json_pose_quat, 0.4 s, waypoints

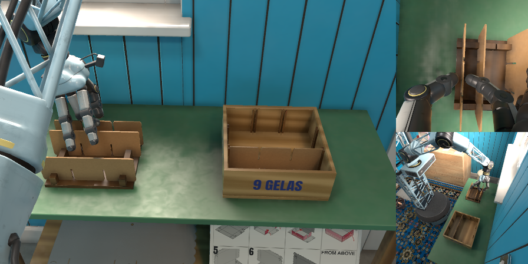R 802 52 106, -3 -35 -93, -100 4 1, 12, tips 0 -19 176, 30 119 162, 0 17 178, -30 122 160. Camera -69 -206 773, 77 -1 -64, -1 -100 0
{"arm": {"position": [0.802, 0.052, 0.106], "rotation": [0.135, 0.681, -0.709, 0.120], "gripper": 0.012, "thumb": [0.000, -0.019, 0.176], "index": [0.030, 0.119, 0.162], "middle": [0.000, 0.017, 0.178], "ring": [-0.030, 0.122, 0.160]}}

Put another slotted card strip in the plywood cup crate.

{"arm": {"position": [0.802, 0.053, 0.093], "rotation": [0.133, 0.679, -0.712, 0.120], "index": [0.030, 0.118, 0.161], "middle": [0.000, 0.016, 0.178], "ring": [-0.030, 0.123, 0.160]}}
